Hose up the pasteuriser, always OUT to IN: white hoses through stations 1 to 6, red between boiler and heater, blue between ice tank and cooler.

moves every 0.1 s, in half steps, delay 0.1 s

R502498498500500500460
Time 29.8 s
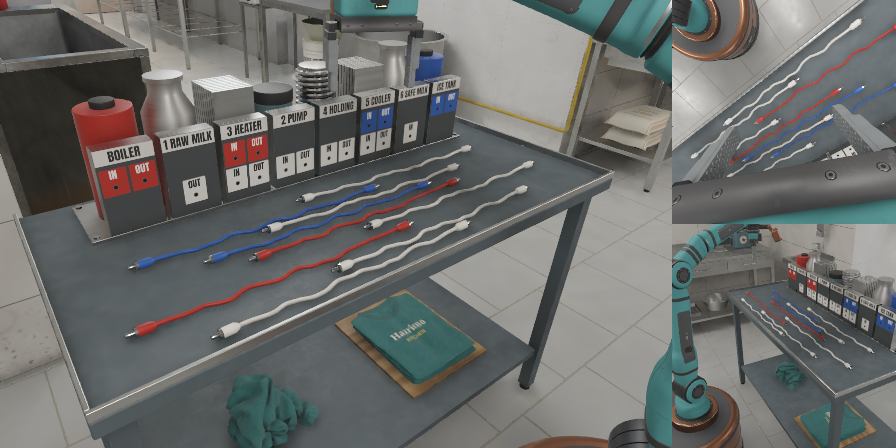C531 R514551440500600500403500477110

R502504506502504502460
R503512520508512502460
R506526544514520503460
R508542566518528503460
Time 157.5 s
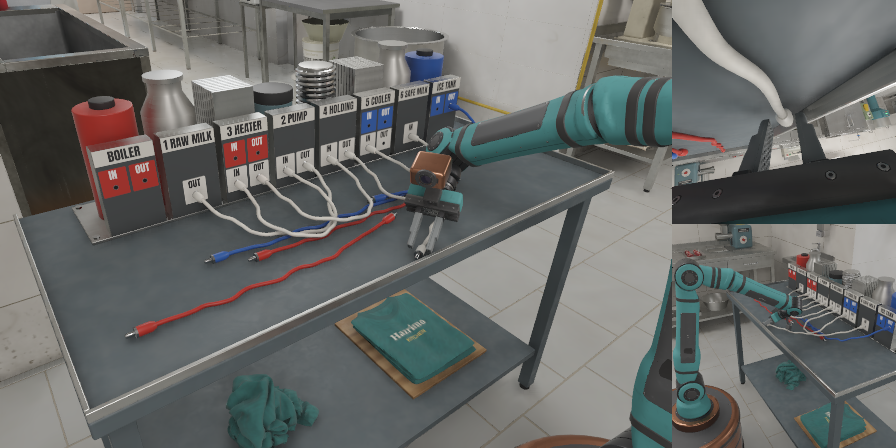C531 R544639461467561428591500458028

hold
R502498498500500500472
hold
hold
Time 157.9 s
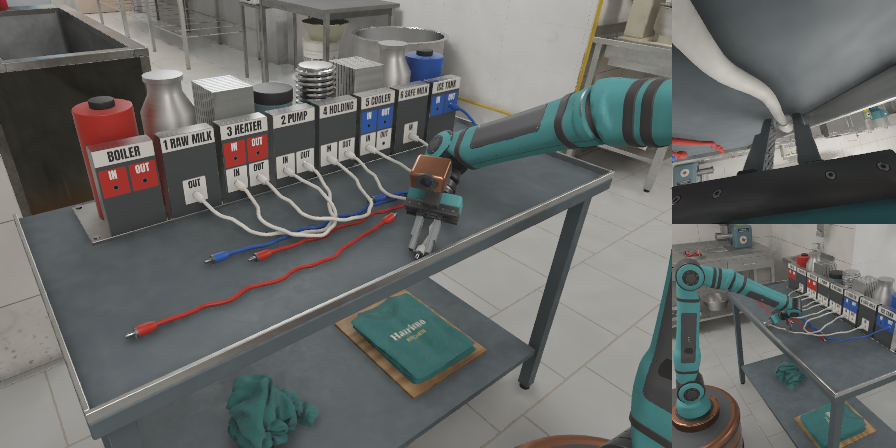C531 R544639460467561428591500459016

hold
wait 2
R502480506
R503460518502502500500
R506442542502514500500
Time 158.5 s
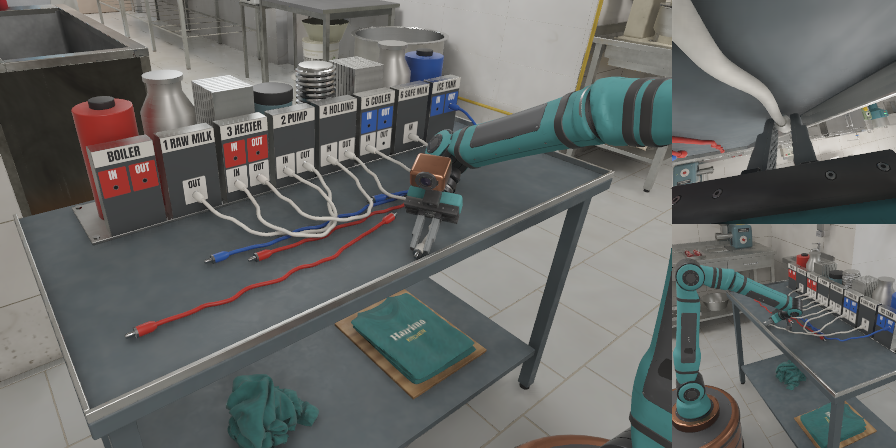C531 R544637462467561428591500458016

R510438566500526500500
R513442591500542500500
R512450606500552502500
R512460611500560502500
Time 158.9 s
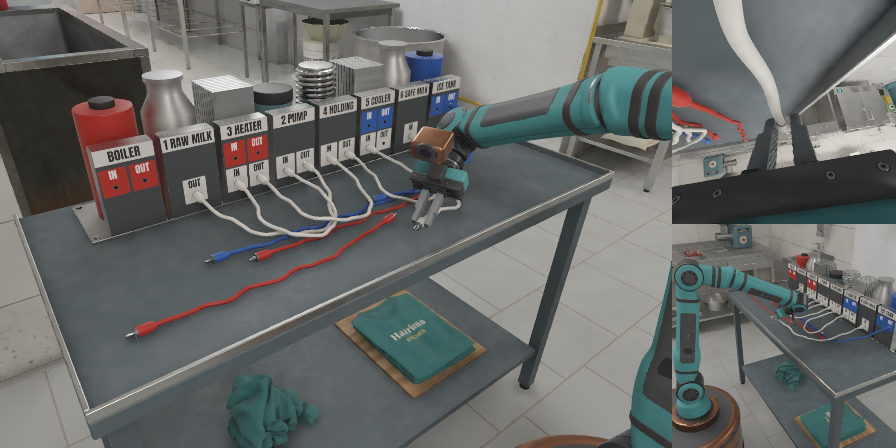C531 R546627476453561436580499440016

R510466612500562502500
R510474610500562500500
R508480608502562500500
R506484606502562500500
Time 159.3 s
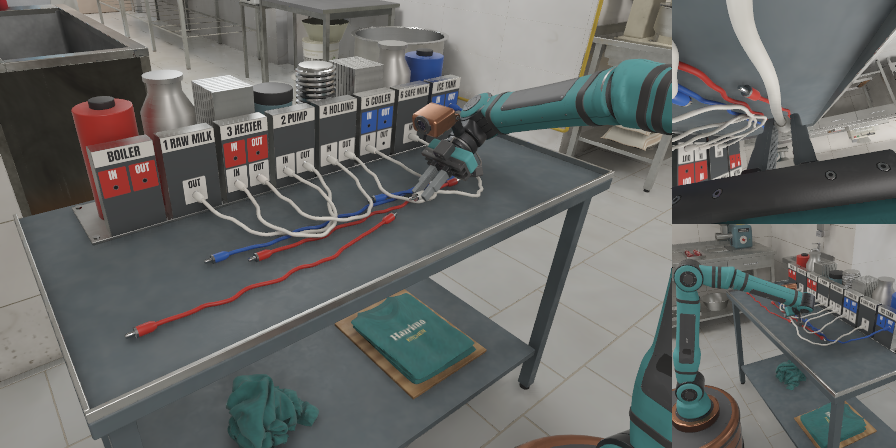C531 R547622495433561457553499415016

R506486604502562502500
R506490604502562502500
R506492602502562502500
R504494600502564500500
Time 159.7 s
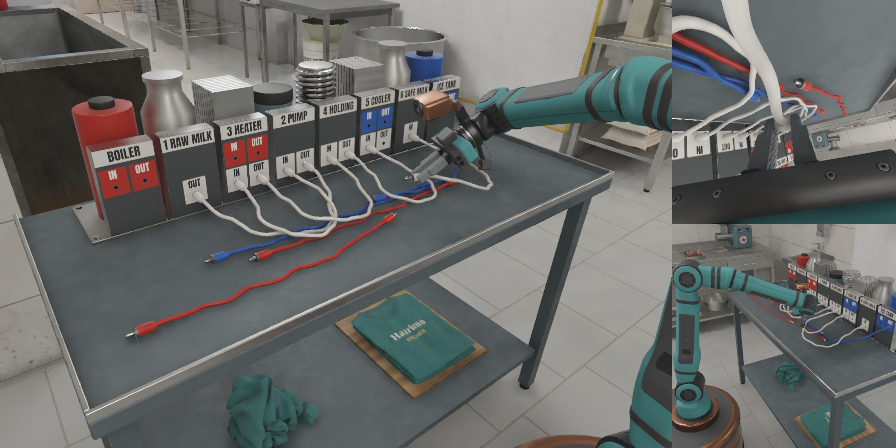C531 R548621514422560484519499402016

R502494600502564500500
R502496600502564500500
R500496600502562500500
R499498598502562500500
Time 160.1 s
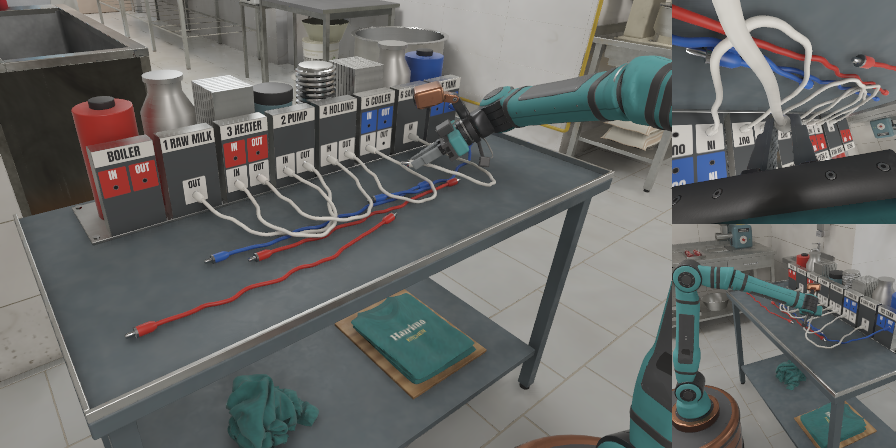C531 R548620531422560514482499402016

R497500598504562500500
R496502600504562500500
R494506603504562500500
R492514603502562500500
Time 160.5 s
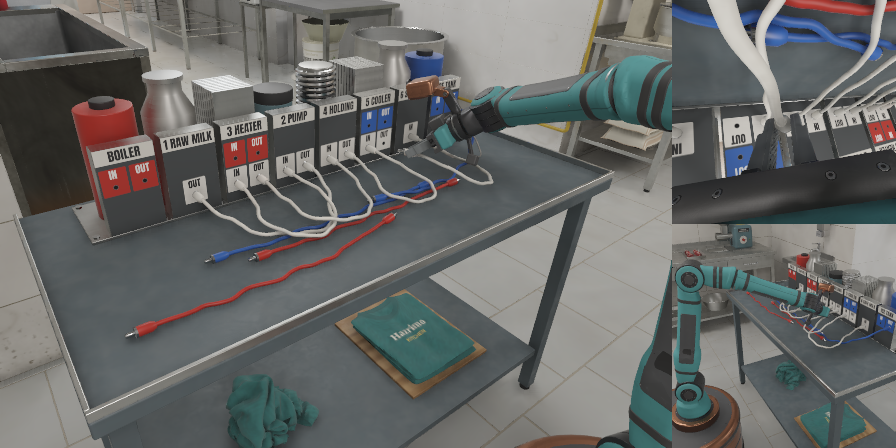C531 R548620549432560542448499415016

R490520601502562500500
R483526593502554500500
R477528585504544500500
R474528568504526500500
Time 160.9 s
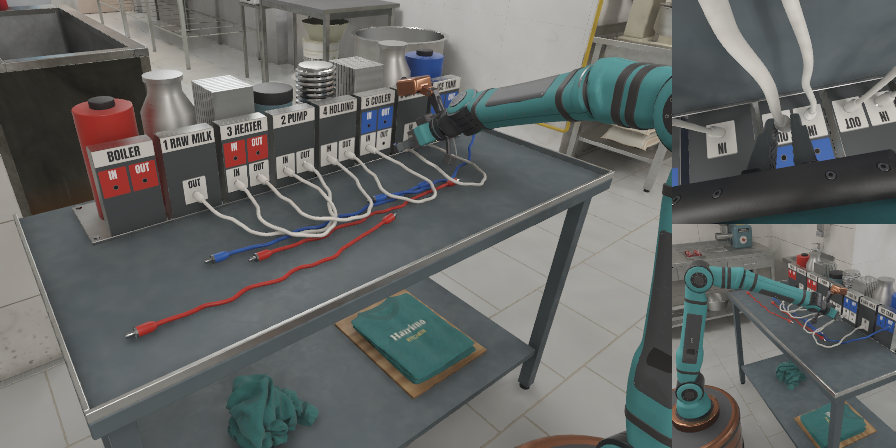C531 R545625566449560561423499436016

R475522551
R484514529500504500500
hold
R500498502500500500500
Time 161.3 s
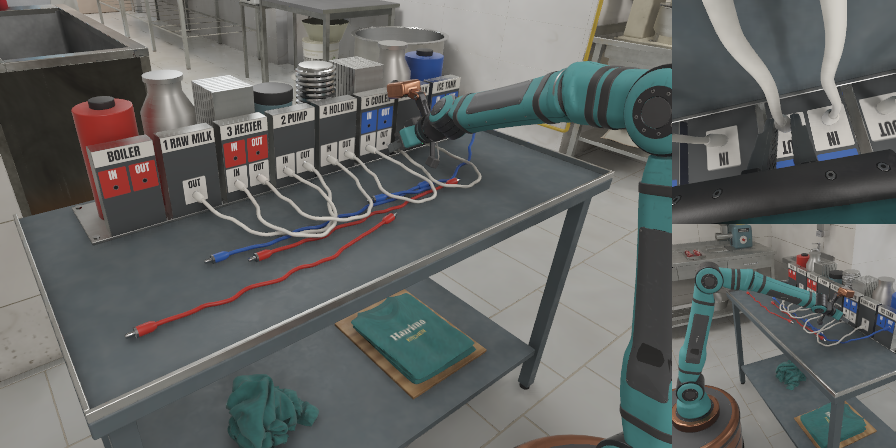C531 R542628573453560565419500441016

R502496498
hold
R500498498
R498498502
R494498508
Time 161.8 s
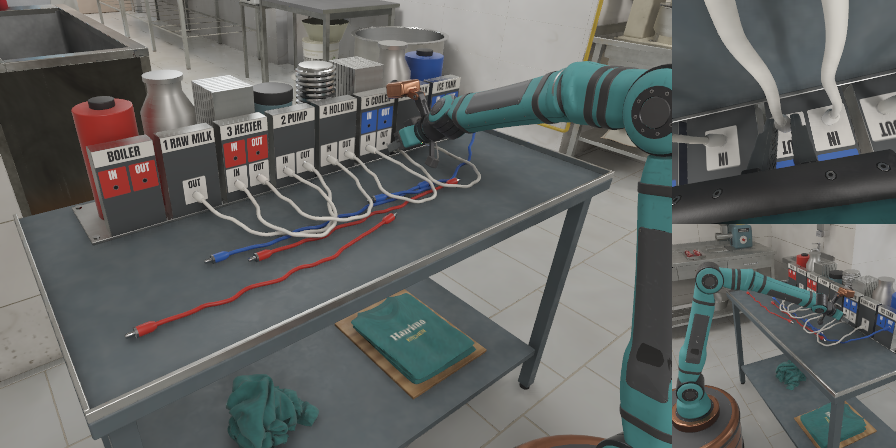C531 R542628573453560565419500441016

R493498512
R491498513
R493496510
R493494510
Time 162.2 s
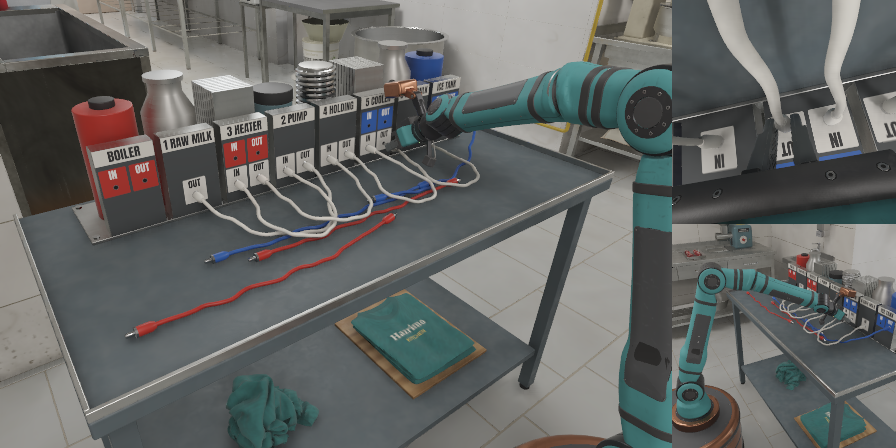C531 R540629576453560565419500441016

R493496512
R491498515502500502500
R487498517
R485498521504500504500
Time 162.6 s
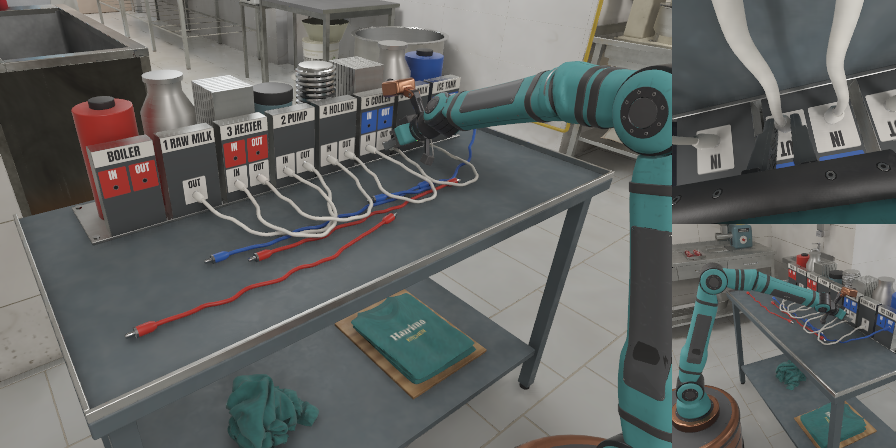C531 R539628577452560565419500441016

R485498521504500504500
R483498525506500504500
R481498527
R479498527506502504500
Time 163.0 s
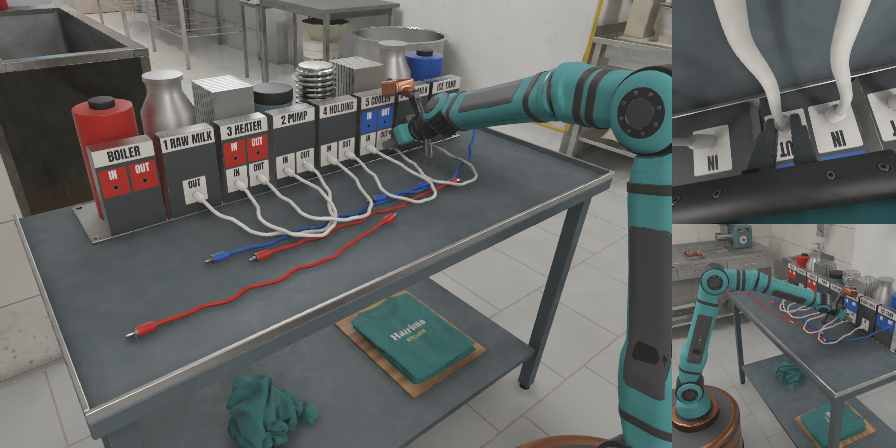C531 R538628578452559565420500440016

R483498523
R487498519
R494498508502500502500
R502496498500500500500
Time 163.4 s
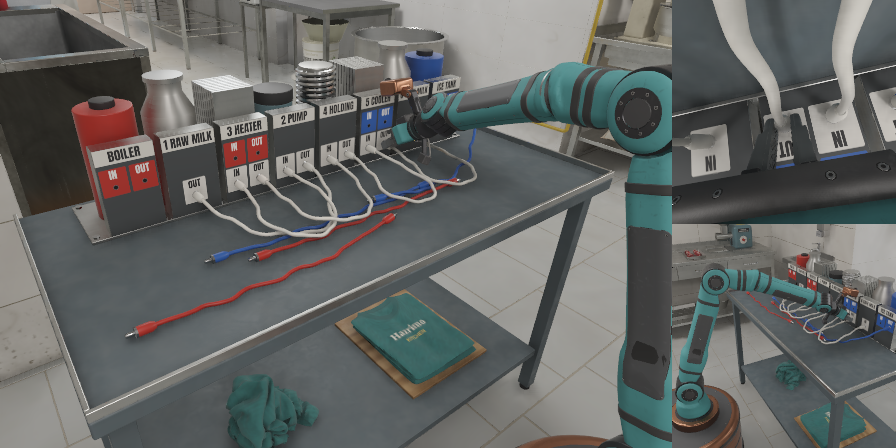C531 R538628579452559565420500441016

R504496496
R504496496
hold
hold
R502496496500500500512
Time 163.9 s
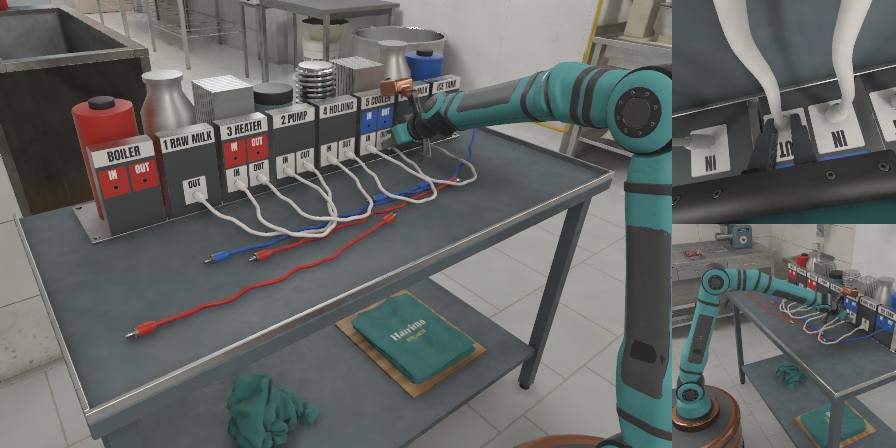C531 R538628579452559565420500441016

hold
hold
hold
R504488494
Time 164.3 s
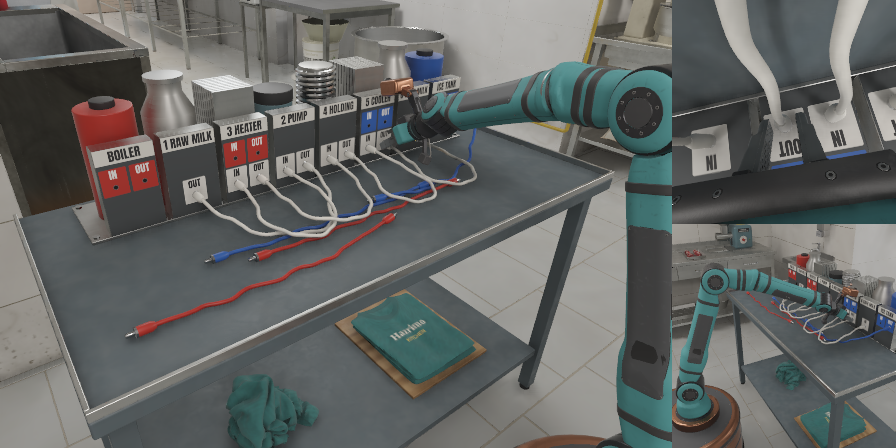C531 R538628578452559565420500441028

R509472483
R512454461500492498500
R515444437498478498500
R511446417496462496500
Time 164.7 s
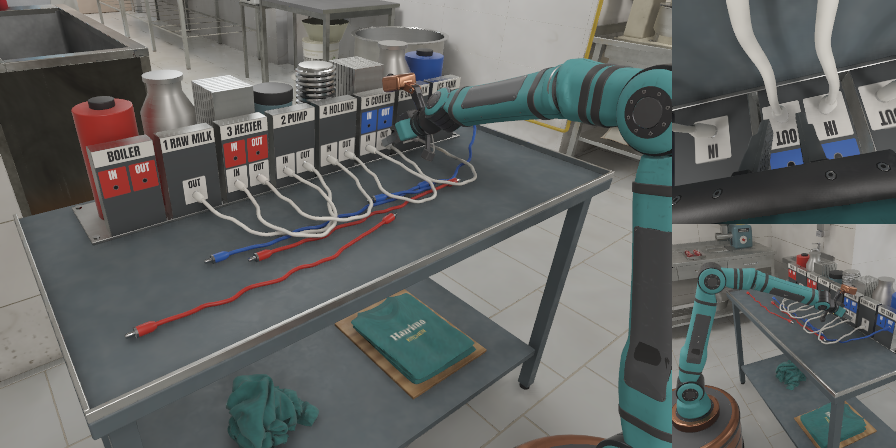C531 R540622573450560562422500437028

R507454405496450496500
R501466402496442496500
R497476402496436496500
R495484404496436494500
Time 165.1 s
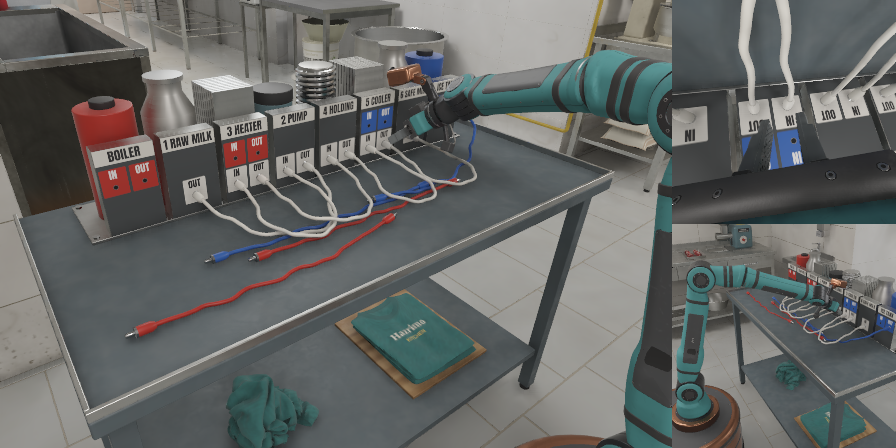C531 R540616557435563542446500416028

R493490406496436494500
R491496408498436494500
R489500410498436494500
R487506411498436494500
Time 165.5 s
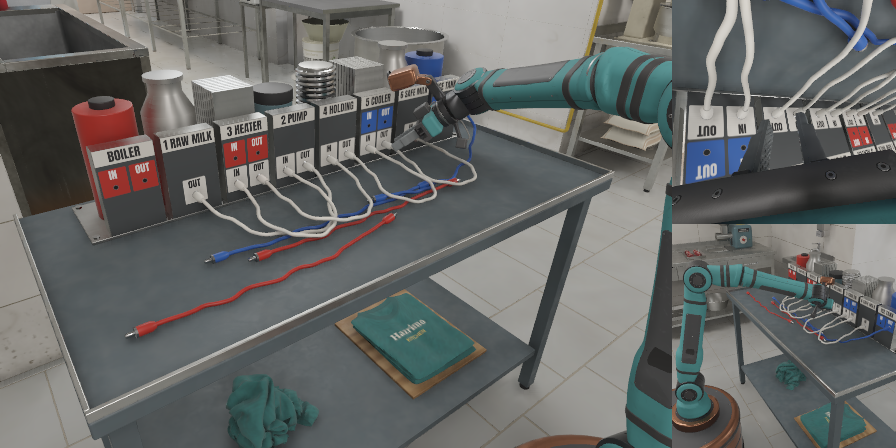C531 R539615541426566515481501402028

R485510413498436492500
R483516415498436492500
R482522423500440492500
R482528435500446494500
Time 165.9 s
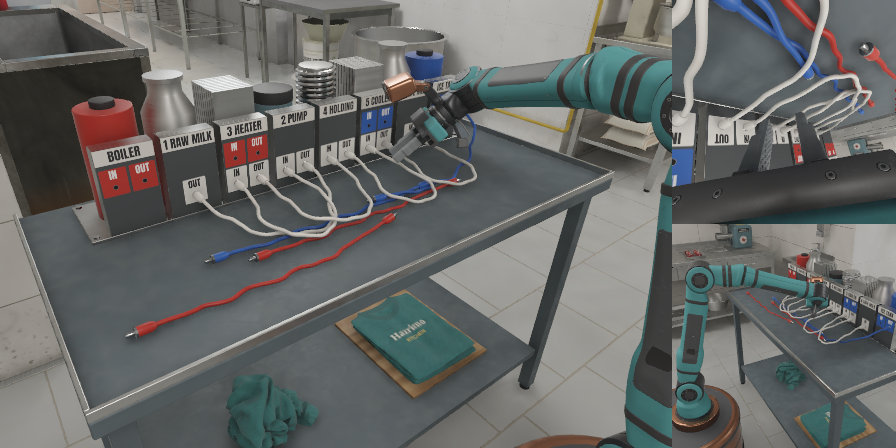C531 R536618526429569487518501402028

R483530453500456496500
R486526471498470498500
R493516486498484498500
hold
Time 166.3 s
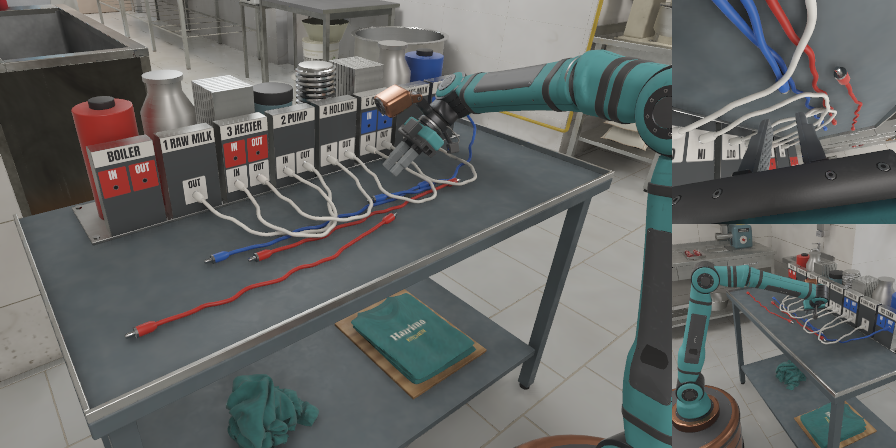C531 R533623520434571473538500408028

hold
hold
hold
R488512495500498500500
R475530489500496500500
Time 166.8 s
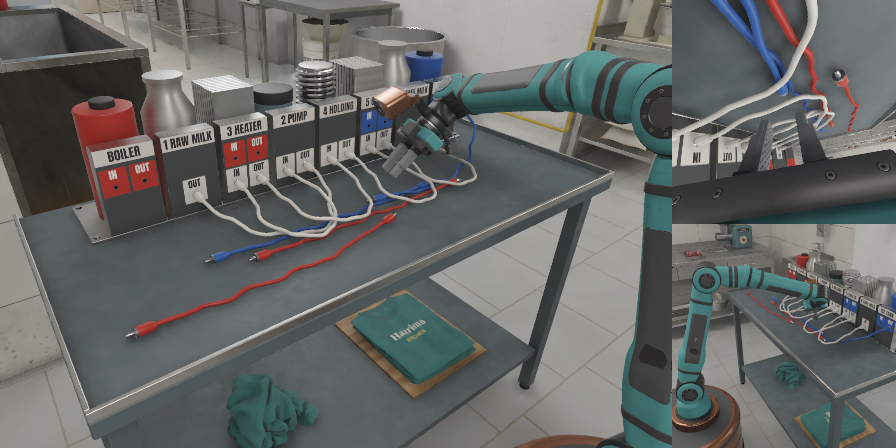C531 R533623520435571472539500408028

R469550488500494500500
R471560488500494502500
R482556493
R490546497
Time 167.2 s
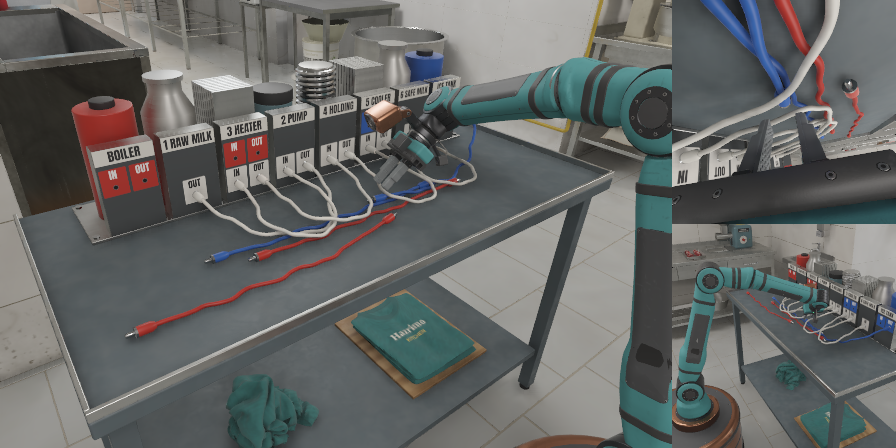C531 R527633518436570470542500409028

R494526504
R495512512
R493504514
R495502512
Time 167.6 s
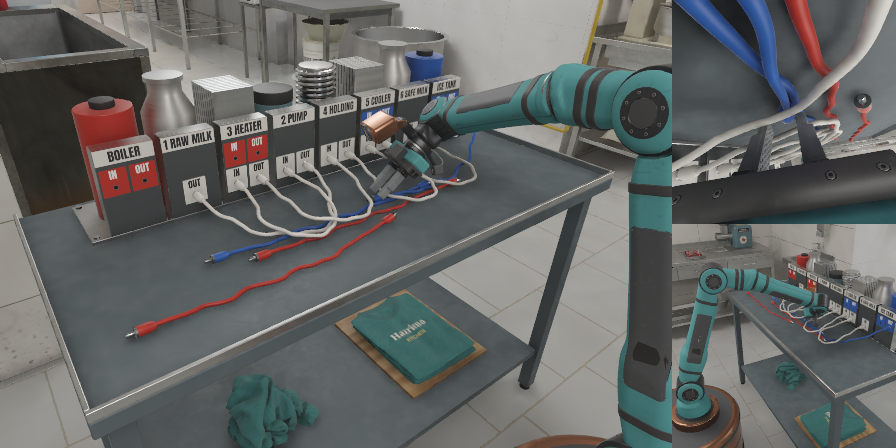C531 R526637520435570470542500409028

R496506508
R500512502
R500514500
R502512498
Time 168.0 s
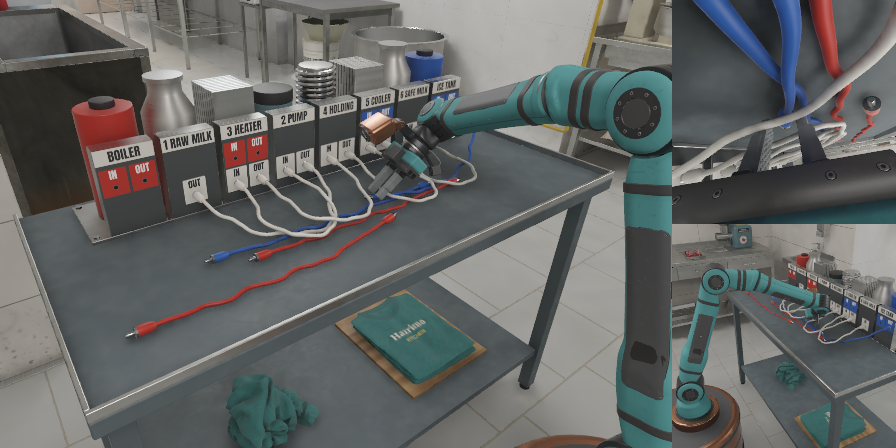C531 R526638521435570470542500409028

R500510500500500500471
hold
R500508498502500498500
hold
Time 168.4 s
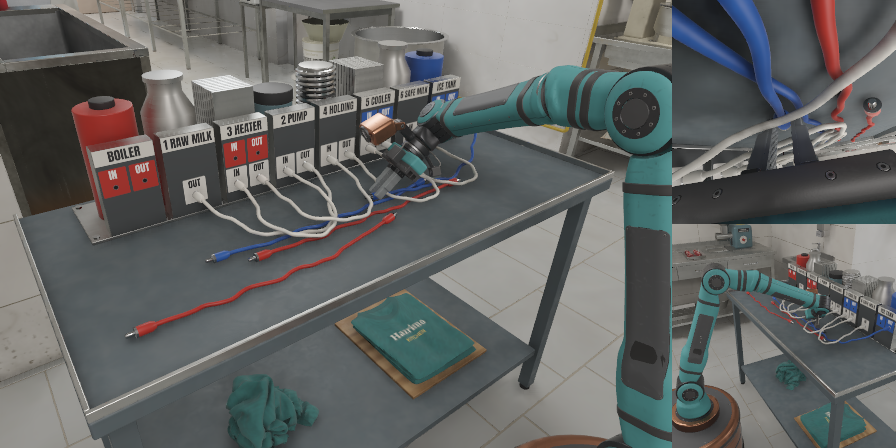C531 R526638521435570470542500409016

hold
hold
R506492498
R514474495
R529456484
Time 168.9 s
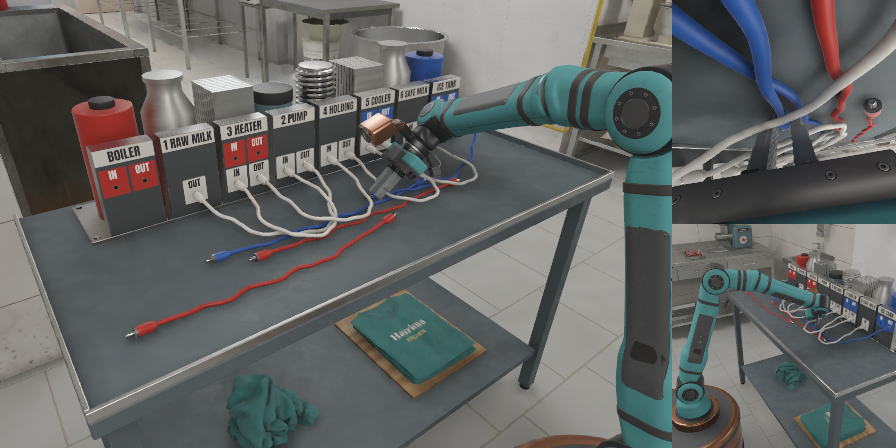C531 R526638521436571470542500409016

R546444467
R565452448
R580462431
R588478421
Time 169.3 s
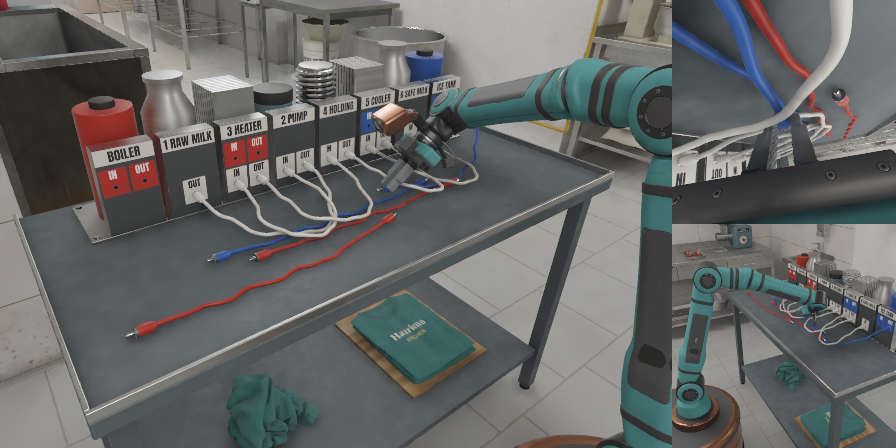C531 R536630514436571470542500409016

R591486415
R596492417
R598494420
R605496434
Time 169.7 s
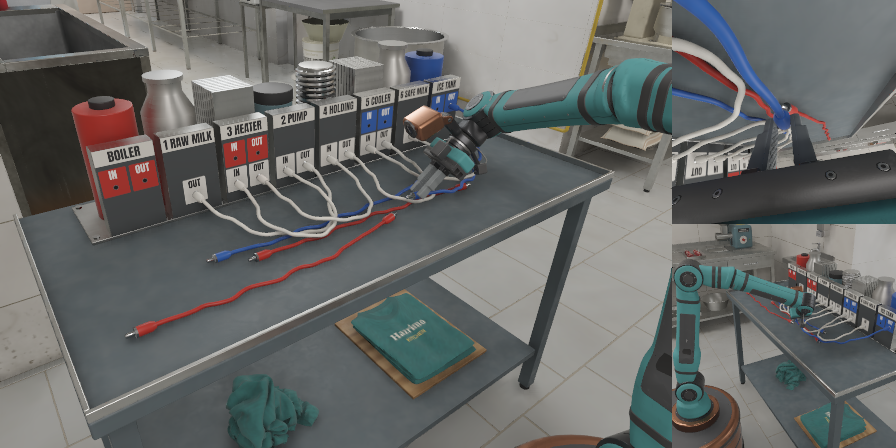C531 R552628499435570471542501409016

R611496448
R618494463500502500500
R623492475500506500500
R623492481500510498500
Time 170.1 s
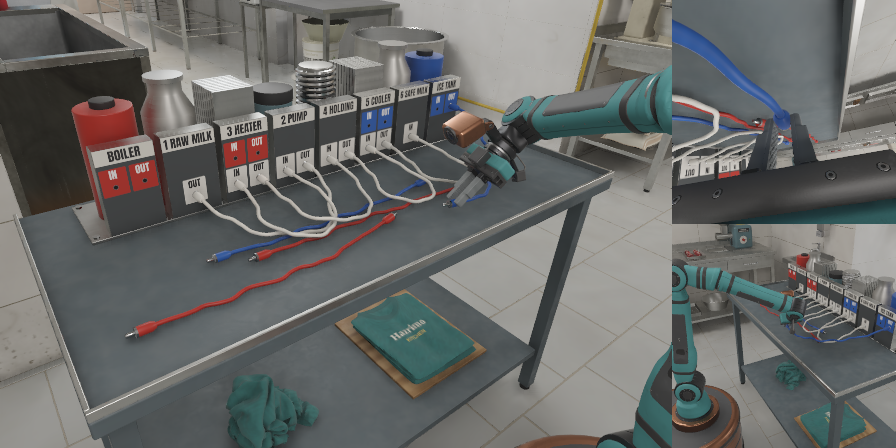C531 R572627492434570472541501409016

R625492483500516498500
R624492489500520498500
R624490497500522498500
R623490507500524498500
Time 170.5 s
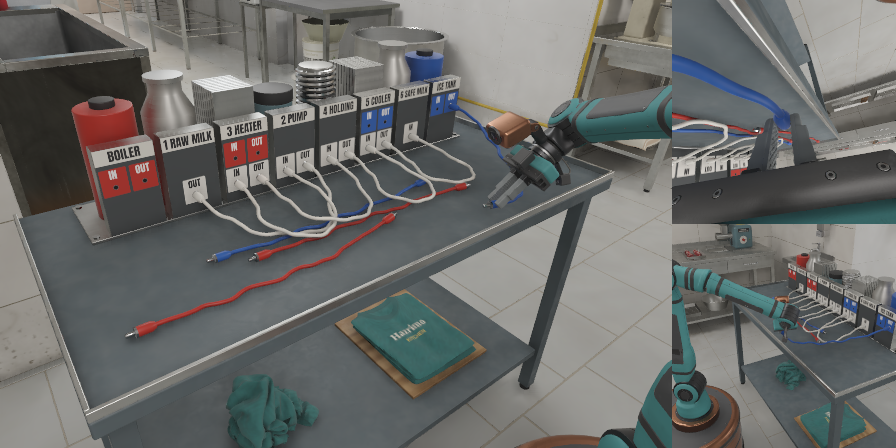C531 R594626490432570478531501405016

R625488513500526498500
R625488517500526498500
R623488519500526498500
R623488521500526498500
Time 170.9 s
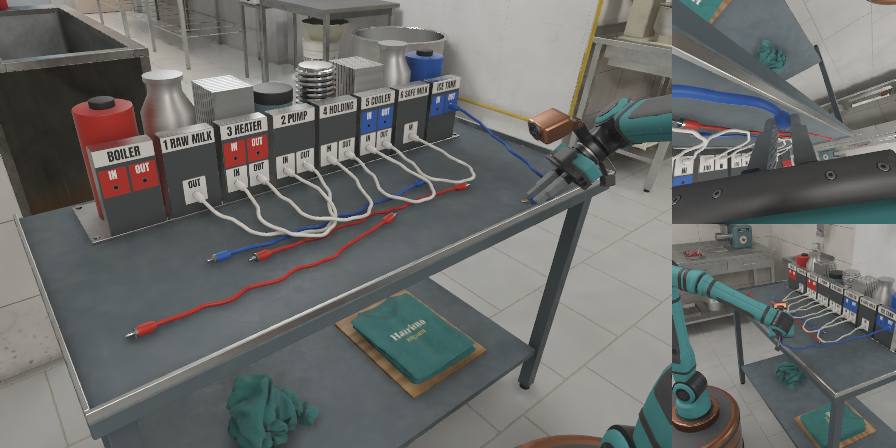C531 R615624493430570489516501401016

R622486525500526500500
R614480532500524500500
R600476541498520498500
R584476541498516498500
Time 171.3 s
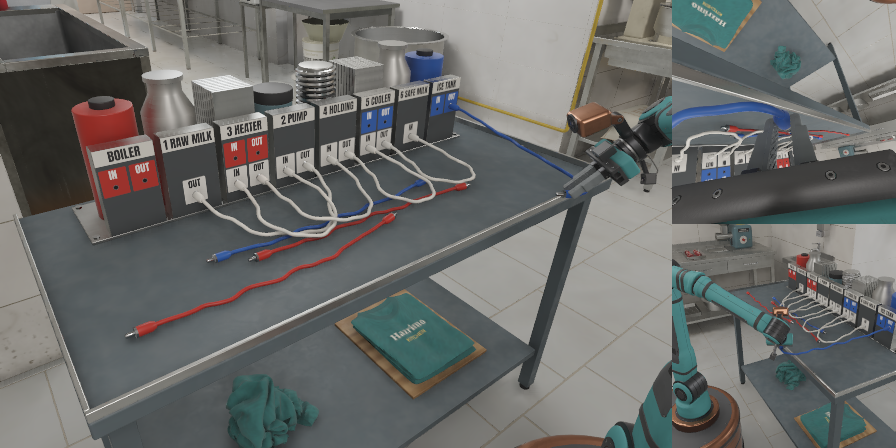C531 R635622498428570498503500400016

R568478538500512498500
R543486526
hold
hold
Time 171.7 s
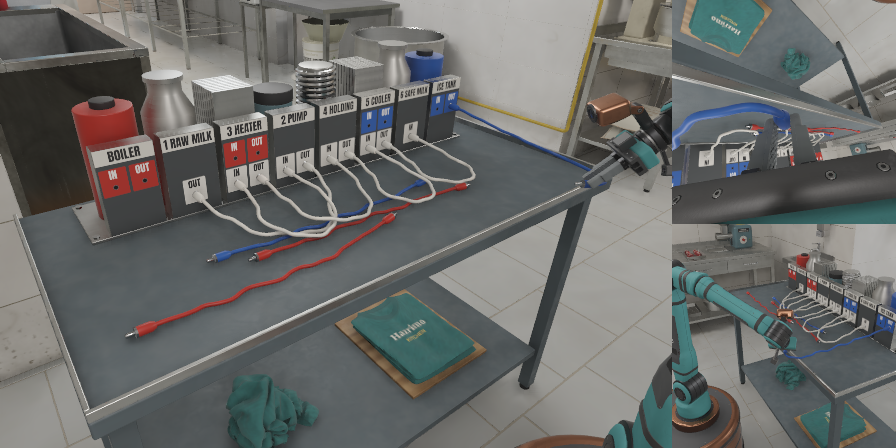C531 R644619503429570502498500400016

hold
R482490507
R465482516
R439474525500504500500
R420468534
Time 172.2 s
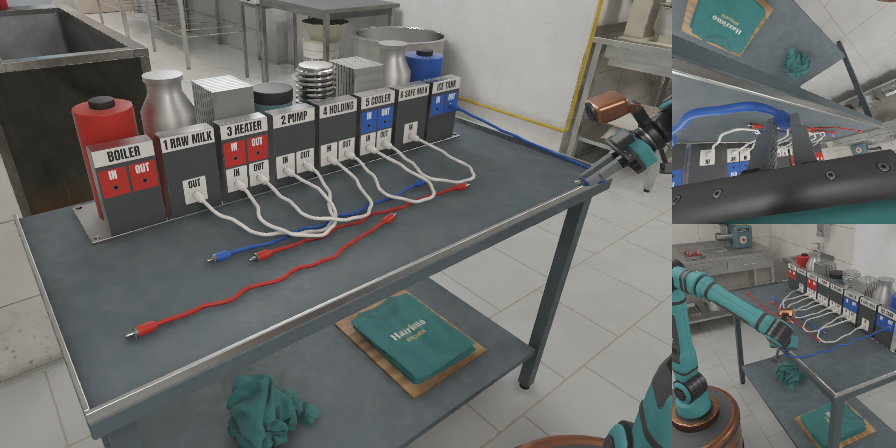C531 R640618505429570502498500400016

R402464541500510500500
R388462548500514500500
R383464553500520500500
R379466555502522502500
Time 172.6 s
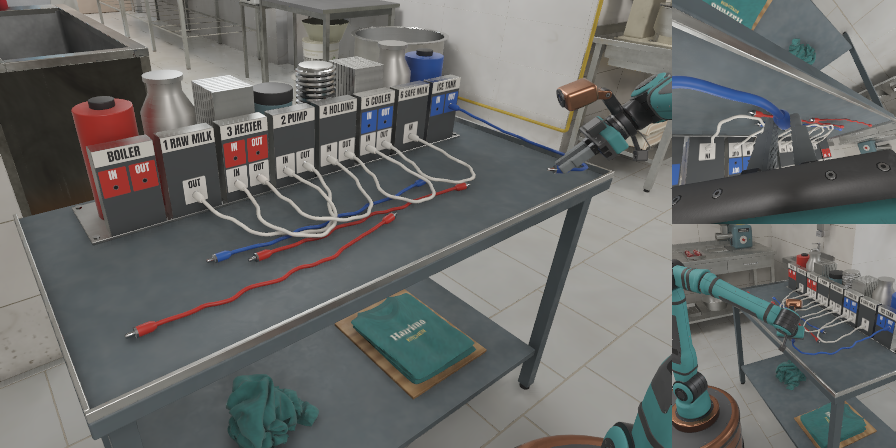C531 R624612512430571505492499400016

R379470557502524502500
R377472557502526502500
R377476557502528502500
R377480557502530502500
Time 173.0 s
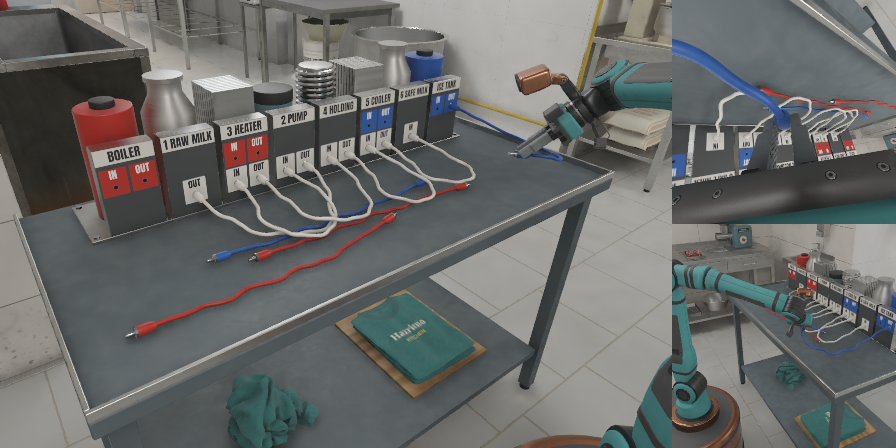C531 R603608522431571515478499402016

R377482559502532502500
R377486559502532500500
R377490561502534500500
R377494561502534500500
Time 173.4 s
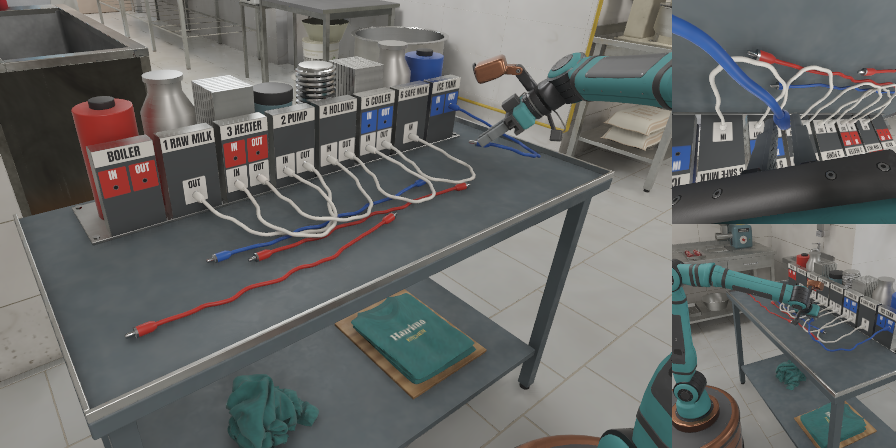C531 R582606532435571527460499408016

R379496563502536502500
R379498563502536502500
R379502563502536502500
R381506565502536502500
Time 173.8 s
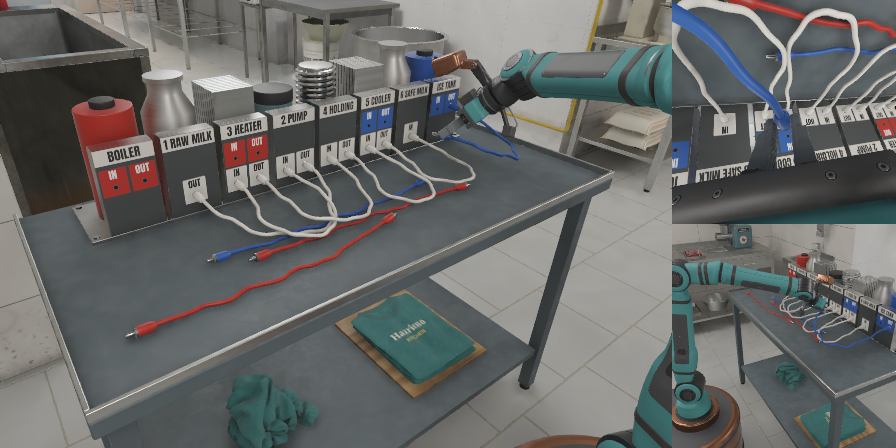C531 R562606543443571541442499419016

R383510567502536500500
R388512570502536500500
R398516568502532500500
R411516563502528502500
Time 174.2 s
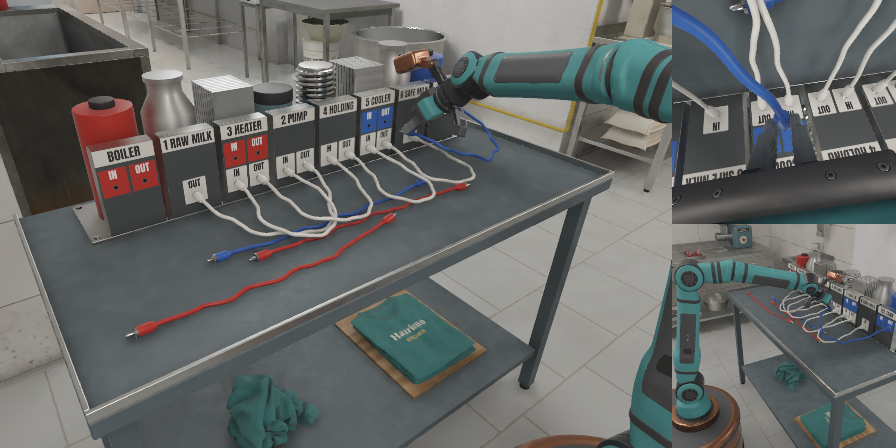C531 R542608554453571552426500433016

R433514554502518502500
R452508543
R475504525
R491500511
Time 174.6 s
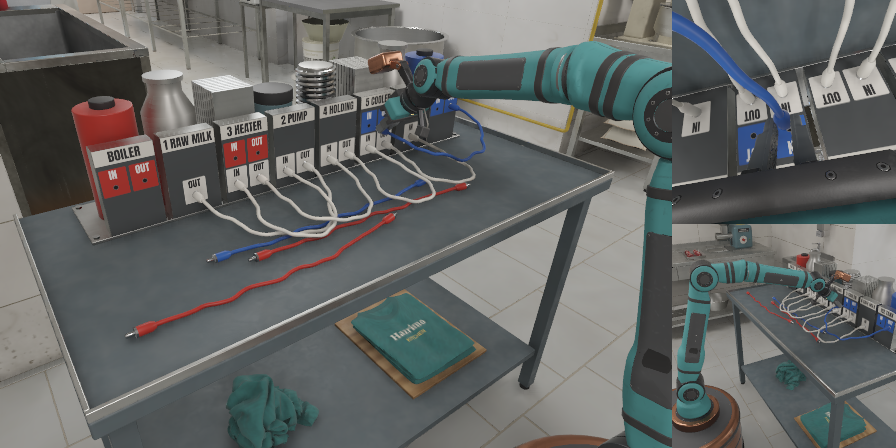C531 R531611564458571557419500441016

hold
hold
hold
R498496504498500498500
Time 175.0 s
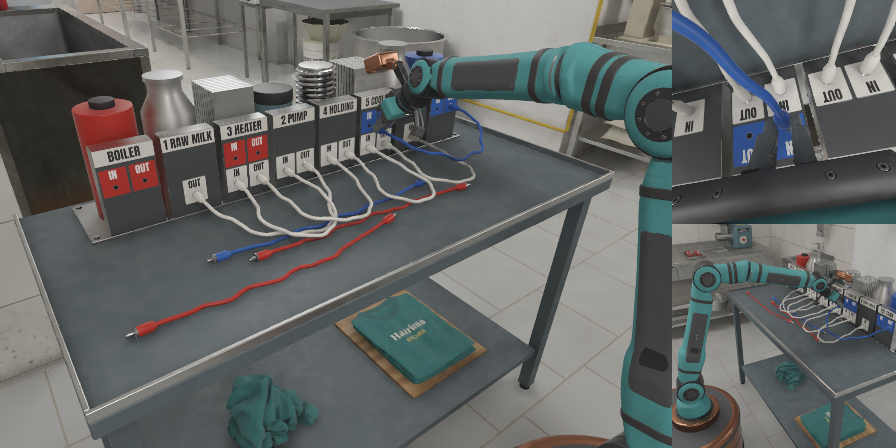C531 R530611565458571557419500441016

R497496510496500496500
R493498514
R493498512
R493498510
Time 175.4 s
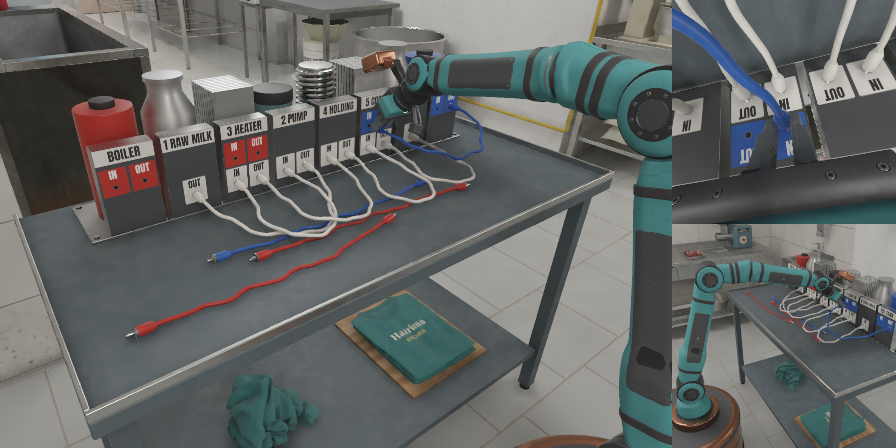C531 R529612567459572556419500441016

R492496508
R495496510
R495496510
R496496508
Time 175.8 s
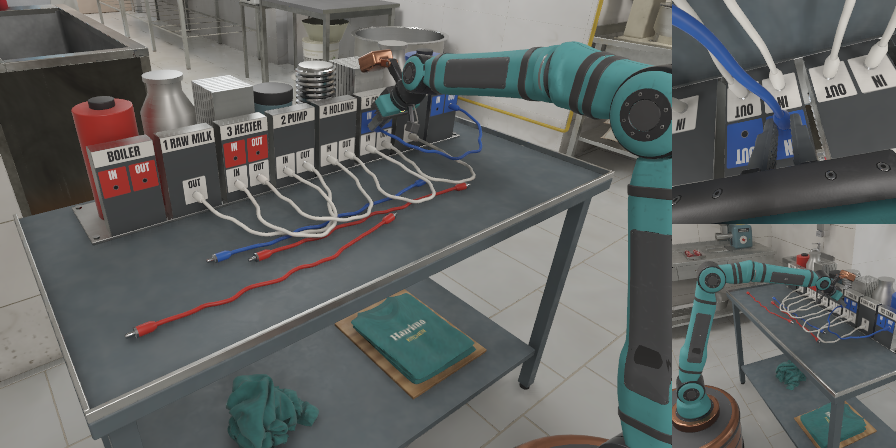C531 R527611568459573555420500441016

R496498508
hold
hold
hold
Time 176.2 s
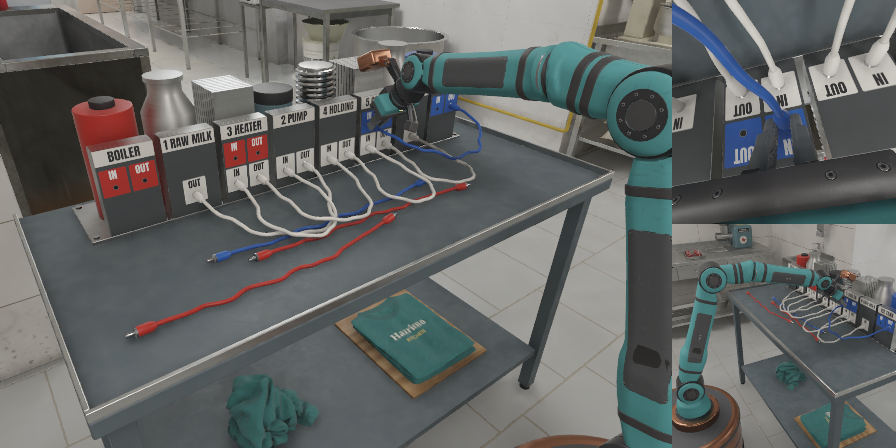C531 R527611569459573555420500441016

R502496498500500500500
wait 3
R502496498500500500510
hold
hold
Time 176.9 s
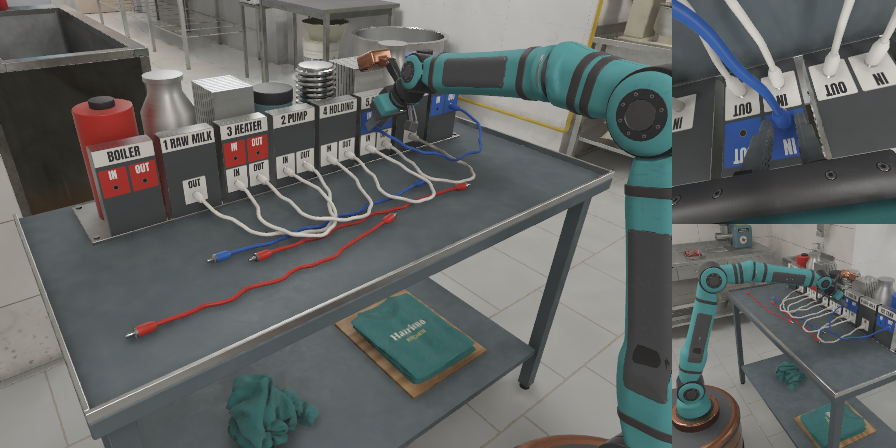C531 R527611569459573555420500441026

R502502500502500502500
R504506500506502504500
hold
hold
